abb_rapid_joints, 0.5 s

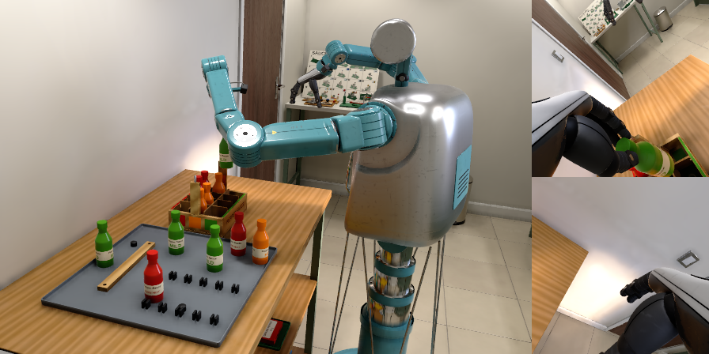R joints 127 57 -101 115 80 -77 60, 493 -244 324, 0 0 -100, 100 0 0, 96, tips 15 -12 123, 21 106 124, 4 106 125. L joints 80 42 -43 90 90 -92 -20, 518 213 298, -1 2 -100, -45 89 2, 16, tips 15 -31 125, 21 -62 125, 4 -63 126. Torso joints 345. Base. Camera -379 1369 664, 51 -79 -33, -83 -55 4
T_ROB_R: MoveAbsJ [126.5,57.0,-101.0,115.1,79.9,-76.9,59.6], vmax, fine, tool0;
T_ROB_R: g_MoveTo 96.0;
T_ROB_R: Set_thumb [15.0,-12.0,123.1];
T_ROB_R: Set_index [21.2,105.6,124.3];
T_ROB_R: Set_middle [4.0,106.3,125.3];
T_ROB_L: MoveAbsJ [79.8,42.4,-42.8,89.8,90.4,-92.3,-20.5], vmax, fine, tool0;
T_ROB_L: g_MoveTo 16.4;
T_ROB_L: Set_thumb [15.5,-30.9,124.6];
T_ROB_L: Set_index [21.0,-62.0,125.2];
T_ROB_L: Set_middle [3.8,-62.7,125.6];
Set_torso [344.6];
Set_base [0.0,0.0,0.0];

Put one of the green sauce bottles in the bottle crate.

T_ROB_R: MoveAbsJ [126.5,57.0,-101.0,115.2,79.9,-76.9,59.6], vmax, fine, tool0;
T_ROB_L: MoveAbsJ [70.4,38.4,-46.2,91.9,85.7,-84.1,-24.8], vmax, fine, tool0;
T_ROB_L: g_MoveTo 1.4;
T_ROB_L: Set_thumb [16.5,-48.6,119.2];
T_ROB_L: Set_index [20.4,-52.1,122.0];
T_ROB_L: Set_middle [4.8,-53.7,121.6];
